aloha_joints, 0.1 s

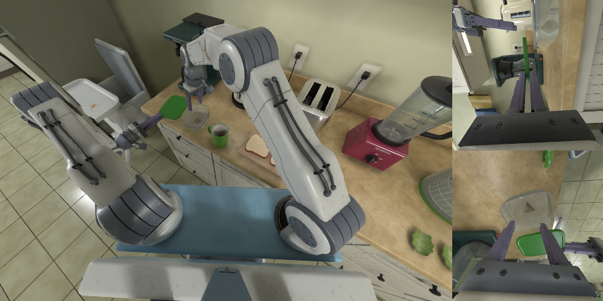R joints -35 53 65 4 51 -19, 772 172 123, 13 16 -98, -78 63 0, 54. L joints 50 72 100 -88 -90 98, 729 344 83, 79 -61 0, 0 0 -100, 8. Torso joints 805. Camera 228 3 621, 51 2 -86, 4 -100 0
[0.876, 1.250, 1.750, -1.531, -1.569, 1.713, 0.10, -0.605, 0.924, 1.131, 0.075, 0.883, -0.332, 0.68, 0.805]

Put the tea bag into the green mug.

[0.884, 1.249, 1.734, -1.536, -1.563, 1.726, 0.00, -0.605, 0.924, 1.130, 0.075, 0.884, -0.332, 0.68, 0.805]
